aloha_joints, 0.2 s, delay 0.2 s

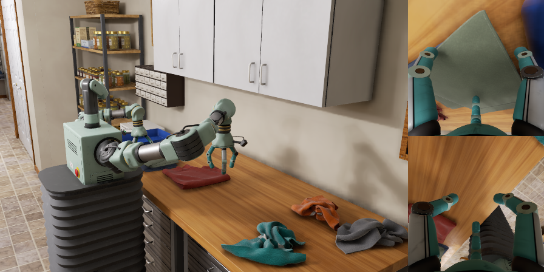R joints 134 65 -115 101 -115 127 -11, 421 -407 210, 0 0 -100, -100 0 0, 74, tips 0 -45 146, 39 22 146, -39 22 147. L joints 78 74 -73 102 -121 113 81, 430 426 44, 0 -15 -99, 0 99 -15, 142, tips 0 82 147, 71 -41 146, -71 -41 146. Torso joints 391. Base. Camera -453 -1593 765, 53 80 -28, 84 -55 1
[1.367, 1.299, -1.267, 1.780, -2.115, 1.970, 1.406, 1.00, 0.000, 0.082, 0.147, 0.071, -0.041, 0.146, -0.071, -0.041, 0.146, 2.338, 1.137, -2.002, 1.766, -2.006, 2.219, -0.189, 0.52, 0.000, -0.045, 0.146, 0.039, 0.022, 0.146, -0.039, 0.022, 0.147, 0.391, 0.000, 0.000, 0.000]

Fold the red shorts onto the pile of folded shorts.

[1.376, 1.269, -1.272, 1.734, -2.125, 1.979, 1.384, 1.00, 0.000, 0.082, 0.147, 0.071, -0.041, 0.146, -0.071, -0.041, 0.146, 2.338, 1.137, -2.002, 1.767, -2.006, 2.219, -0.189, 0.52, 0.000, -0.045, 0.146, 0.039, 0.022, 0.146, -0.039, 0.022, 0.147, 0.391, 0.000, 0.000, 0.000]
